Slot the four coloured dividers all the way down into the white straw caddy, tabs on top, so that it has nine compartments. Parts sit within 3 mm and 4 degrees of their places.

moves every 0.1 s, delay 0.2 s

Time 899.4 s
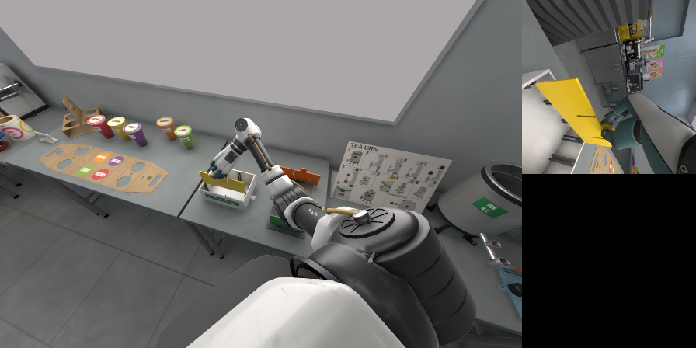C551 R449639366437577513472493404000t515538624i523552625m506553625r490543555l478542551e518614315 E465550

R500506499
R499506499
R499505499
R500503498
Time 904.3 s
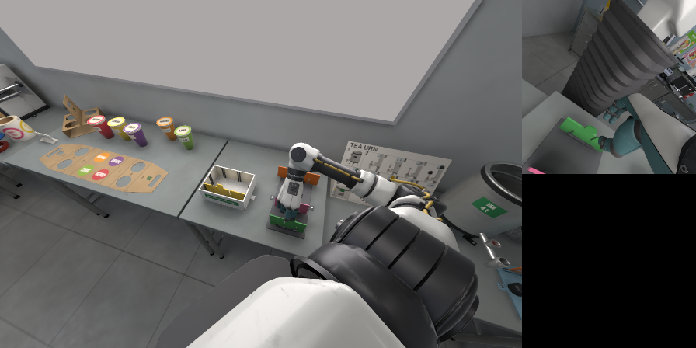C551 R523648327497600493471493405029t515524625i524569625m507569625r490540566l479539560e586594303 E465550

hold
hold
hold
hold
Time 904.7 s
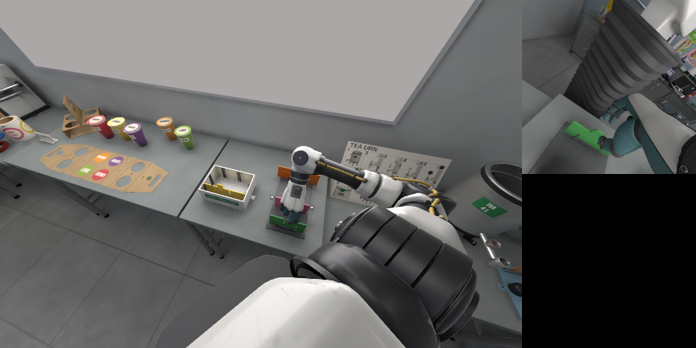C551 R525649326498600493471493405029t515524625i524569625m507569625r490540566l479539560e588592303 E465550

R498499501
hold
hold
hold
R499505500t500506500i500495500m500495500
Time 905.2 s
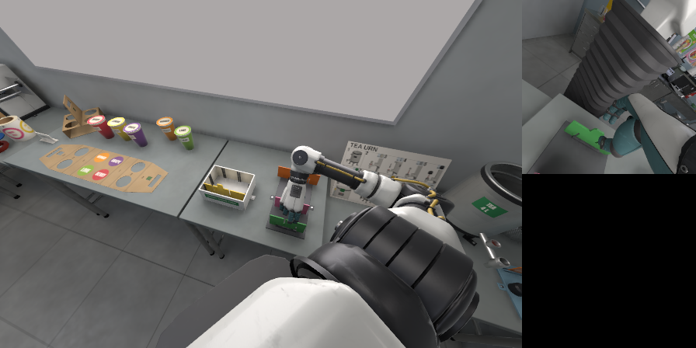C551 R525649327497600493471493405029t515524625i524569625m507569625r490540566l479539560e587592303 E465550

R498511500
R498517499t500506500i500495500m500495500
R498519499501499499500t500505500i500495500m500495500
R499517499t500505500i500495500m500495500
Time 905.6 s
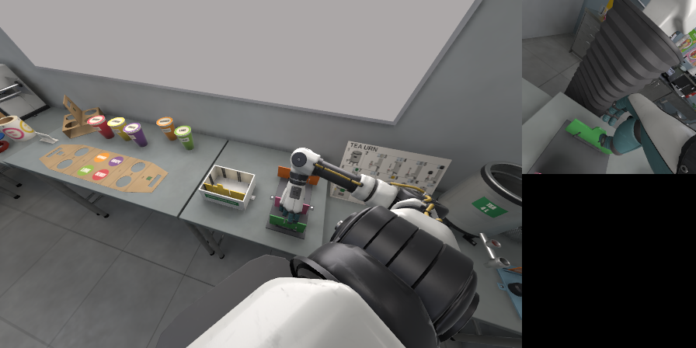C551 R525652327497600493471492405020t515529625i524565625m507565625r490540566l479539560e586596301 E465550

R499513500t500505500i500495500m500494500
R499506500t500505500i500495500m500494500
Rt500505500i500495500m500494500
Rt500505500i500494500m500494500
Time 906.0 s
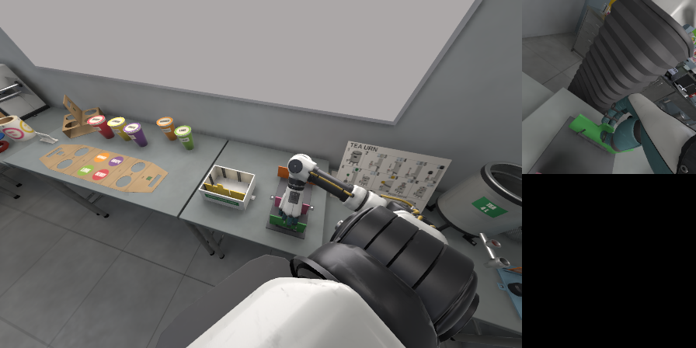C551 R525659326498600493472493404008t515535625i524559626m507558626r490540566l479539560e582604297 E465550

Rt500505500i500494500m500495500
Rt500504498i499498499m499498498
Rt501511496i499497498m499496497r500500498l500501498
Rt502517493i498495497m499494496r500500497l501500497
